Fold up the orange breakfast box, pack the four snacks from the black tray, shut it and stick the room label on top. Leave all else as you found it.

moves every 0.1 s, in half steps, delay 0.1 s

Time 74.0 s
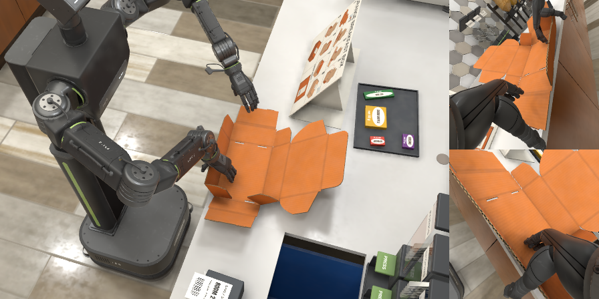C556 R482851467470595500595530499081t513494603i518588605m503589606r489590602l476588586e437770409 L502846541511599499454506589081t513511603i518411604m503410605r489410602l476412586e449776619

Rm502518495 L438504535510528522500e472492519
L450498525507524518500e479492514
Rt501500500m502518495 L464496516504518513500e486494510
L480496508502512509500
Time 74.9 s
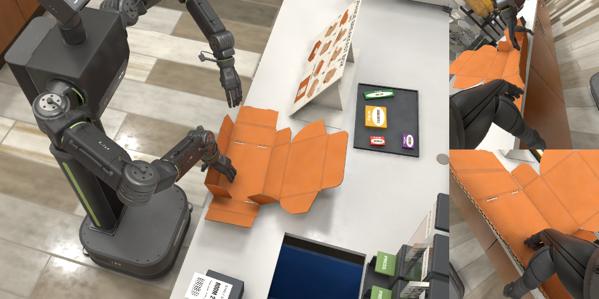C556 R482851467470595500595530499081t513494603i518588605m503589605r489590602l476588586e437770409 L491846547499600504469496595081t513511603i518411604m503410605r489410602l476412586e444775622

hold
hold
L503502496
L505502497
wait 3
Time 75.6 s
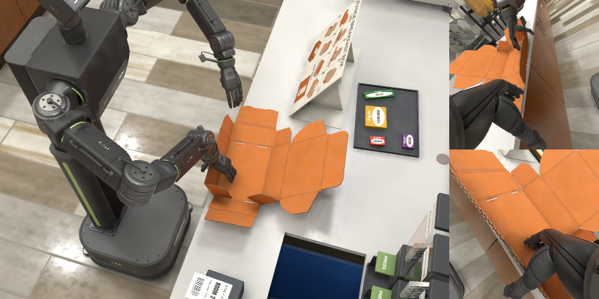C556 R482851467470595500595530499081t513494603i518588605m503589605r489590602l476588586e437770409 L492847547499600504469496595081t513511603i518411604m503410605r489410602l476412586e445775622

hold
Rm502520495 L471504494496498499500
L441508489494496497500
L418508482494494497500
L413506473494494497500
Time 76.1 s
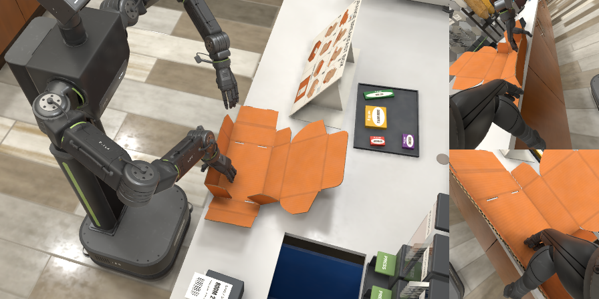C556 R482851467470595500595530499081t513494603i518588605m503589605r489590602l476588586e437770409 L484847546500600502468499595081t513511603i518411604m503410605r489410602l476412586e442773624

Rt500498501 L416500462496494499500
Rt500497501 L425496453
L450494462
Rt500499500 L476496477
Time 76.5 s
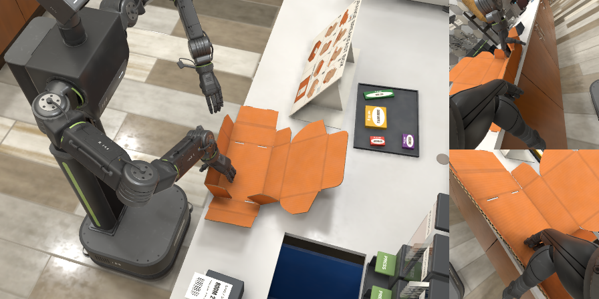C556 R482851467470595500595530499081t513489603i518588605m503590605r489590602l476588586e437770409 L471847540501600500465500594081t513511603i518411604m503410605r489410602l476412586e440773625

L494500491
hold
Rm502518494
hold
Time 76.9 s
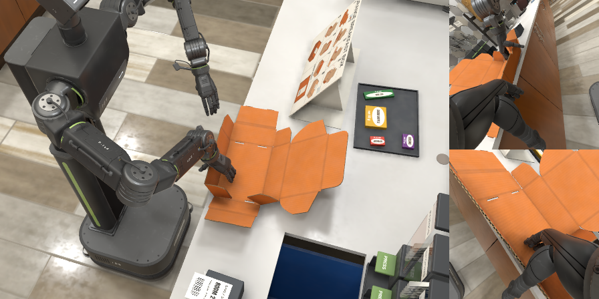C556 R482851467470595500595530499081t513488603i518588605m504592605r489590602l476588586e437770409 L470847539501600500465500594081t513511603i518411604m503410605r489410602l476412586e440774625

Rt500502501
Rt500506502
Rt502514502m502516495
Rt502514502
hold
Rt501506500
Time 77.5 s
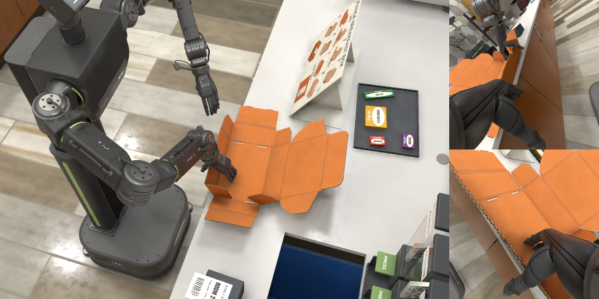C556 R482851467470595500595530499079t514499605i518588605m504594604r489590602l476588586e437770409 L470847539501600500465500594081t513511603i518411604m503410605r489410602l476412586e440774625

Rt501506499
Rt501507499
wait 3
R496514497 L500500498
R492514499 L496500497
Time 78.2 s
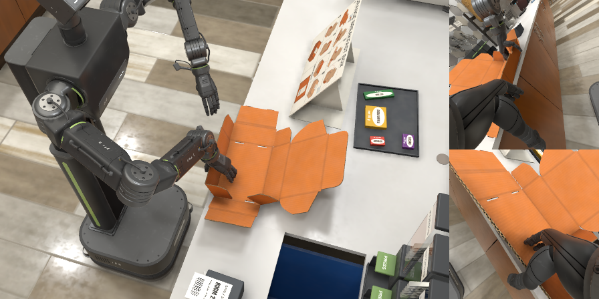C556 R482851467470595500595530499070t516508604i518588605m504594604r489590602l476588586e437770409 L470847539501600500465500594081t513511603i518411604m503410605r489410602l476412586e440774625

R486514497501502506500t500502500 L494502497
R480514496t501504499 L491502496
R474512497501504506500 L489500496500502500500
R474512497 L489500496
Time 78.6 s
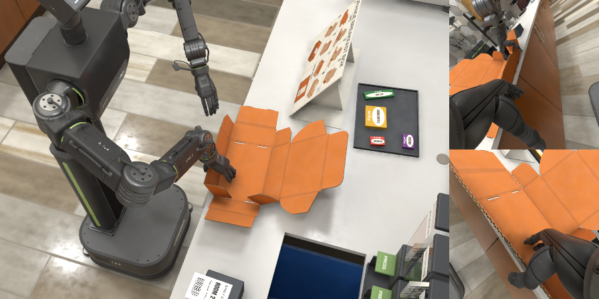C556 R480851467470596500595530498070t516511603i518588605m505601602r489590602l476588586e436770408 L469847538501600500465500594081t513511603i518411604m503410605r489410602l476412586e440774625

R480512496
L496500497
hold
hold
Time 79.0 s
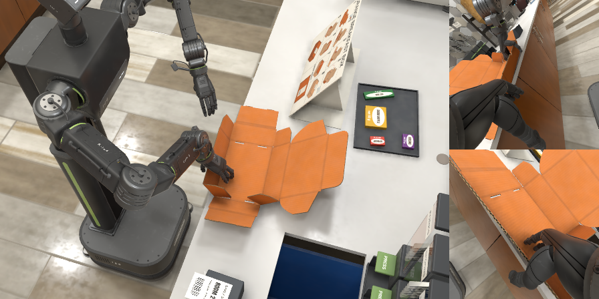C556 R478851467470596500595530497073t516512603i518588605m506607599r489590602l476588586e435770407 L468847538500600500466500594081t513511603i518411604m503410605r489410602l476412586e440774625

R500500498500500500500
hold
hold
hold
hold
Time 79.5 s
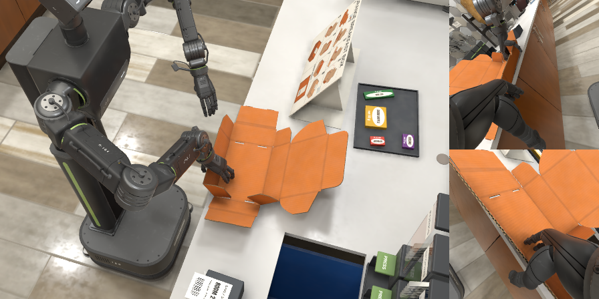C556 R479851467471596500596529497073t516512603i518588605m506607600r489590602l476588586e435770407 L469847538500600500466500594081t513511603i518411604m503410605r489410602l476412586e440774625

R490506498501502506500 L492498500
R484510499502502511500 L490498498
R476510498 L488498498
R470510496500504508500 L487498495500502500500
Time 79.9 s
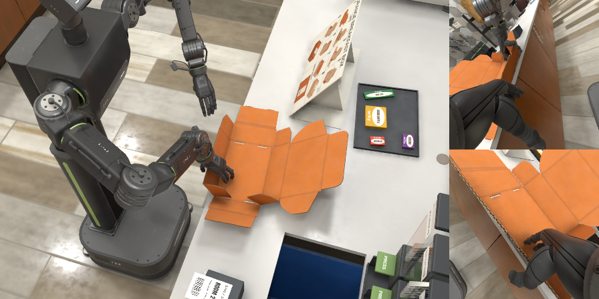C556 R477851467469595501595531497075t516512603i518588605m506613597r489590602l476588586e435771406 L467847538501600500466500594081t513511603i518411604m503410605r489410602l476412586e440774625

R468510496501506506500 L487498495
R468508496m499492505 L485498493
R470508496i500499501 L487500495
R476508496 L489500496
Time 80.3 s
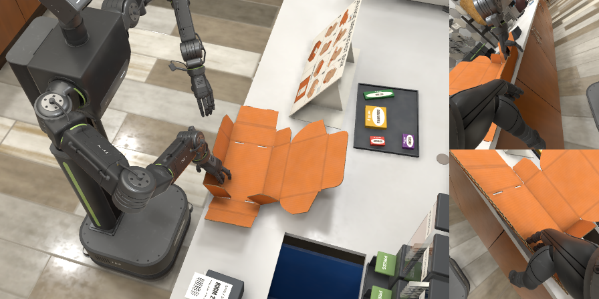C556 R474852467469595502595531495078t516512603i518590604m506616595r489591602l476588586e433771405 L466847537500600500467501594081t513511603i518411604m503410605r489410602l476412586e440774625

R482508497501502506500i500497501
Ri500495502
Ri499494502
Rm499492505
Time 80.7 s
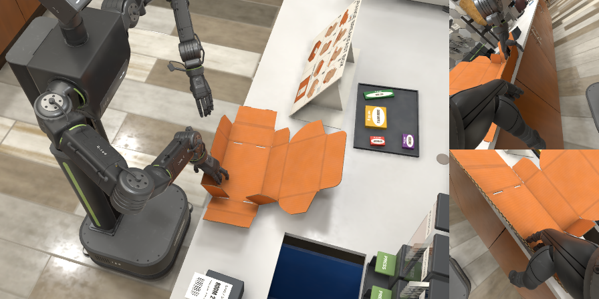C556 R472852467469595502595531494079t516512603i518591604m507616595r489591602l476588586e432771404 L465847537500600500467501594081t513511603i518411604m503410605r489410602l476412586e439774625

Rr500501500
Rr500499500
Ri499494502m499493505r500499500
Ri499493503r500501500
Rr500501500 L494498499
Rm499493504
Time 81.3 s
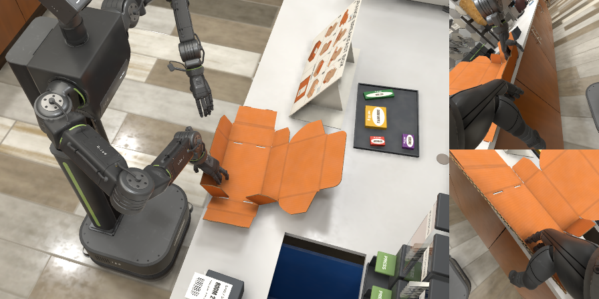C556 R472852467469595502595531494078t516512603i518590604m507616595r489591602l476588586e432771404 L465847537500600500467501594081t513511603i518411604m503410605r489410602l476412586e439774625

Rr500499500
Ri500495502 L496498497
Rm499495504
Ri500496501
hold
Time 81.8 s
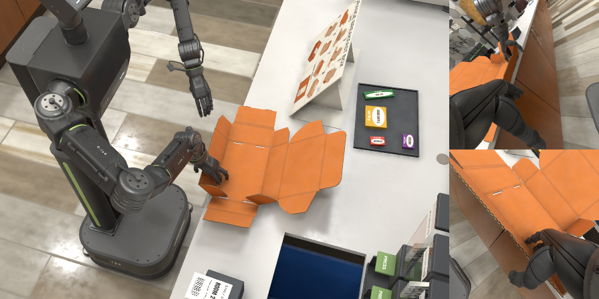C556 R472852467469595502595531494078t516512603i518590604m507616595r489590602l476588586e432771404 L465847537500600500467500594081t513511603i518411604m503410605r489410602l476412586e439774625

R493506497501504506500i500497501m499497502
R493498495501508506500i500499500m500499500
R496494489501514506500t500499500
R497492485499522506500t500498500
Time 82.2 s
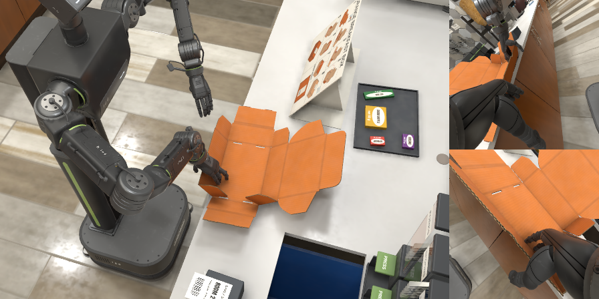C556 R472851466468595503594532492078t516512603i518591603m507616595r489590602l476588586e432771404 L465847537500600500467500594081t513511603i518411604m503410605r489410602l476412586e439774625

R499490482499530504500t500497500
R500490480500534502500t500496500e498496498
R497492485500530500500t499487501m498489506
R489494492500520500500t498482501m497482508
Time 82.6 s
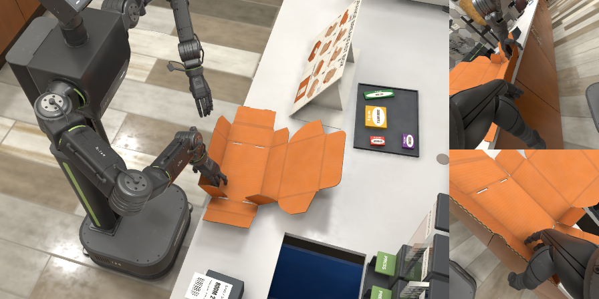C556 R472850463468594509591534475081t516506603i518589604m506612597r489590602l476588586e431771403 L465847537500600500467500594081t513511603i518411604m503410605r489410602l476412586e439774625

R480496500t497483500m498481507
R475498505m499487504
R472500507m499492502 L494502491498498498500
R472500507 L487508473491492494500
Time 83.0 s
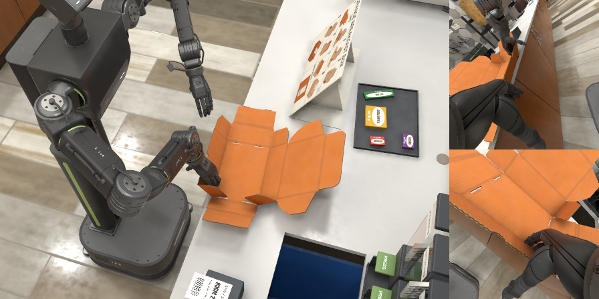C556 R469849464468594510590533471081t513489603i518589604m504593604r489590602l476588586e431771402 L465847537501600499466501594081t513511603i518411604m503410605r489410602l476412586e439774625

R470500507 L480512456485486491500
R470500507m500498501 L476514445480482488500
R475500505m500497501 L475516440478480488500
L475516440478480488500
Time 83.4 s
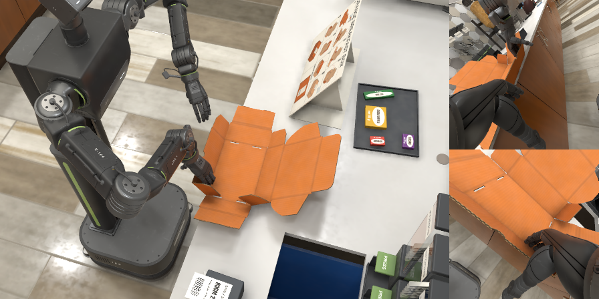C556 R465850465468594510590533471081t513489603i518589604m504591605r489590602l476588586e430772402 L462849529506599490459511590081t513511603i518411604m503410605r489410602l476412586e437783623

R493500503500496500500m500497501 L475516440476480487500
R504498509500486500500 L475516440476478485500
R513496515500476500500 L476518443478478486500
R517496517500468500500 L476518443478478486500
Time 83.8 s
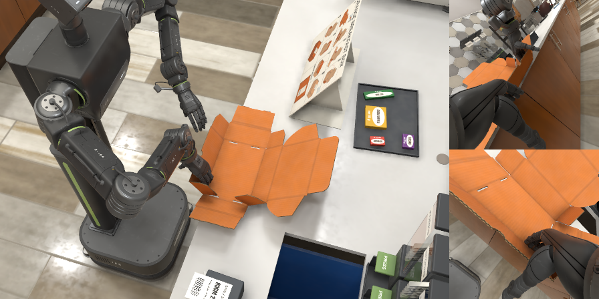C556 R465849466467594508591534477081t513489603i518589604m503588606r489590602l476588586e430772403 L458852518515596479450526582081t513511603i518411604m503410605r489410602l476412586e428797619

R519496520500466500500m500501500e519484516 L474516442478480488500
R519496520500466500500 L475518440478480488500
R517496517500472500500 L477514449482482488500
R510496510502480498500 L484510466487488492500
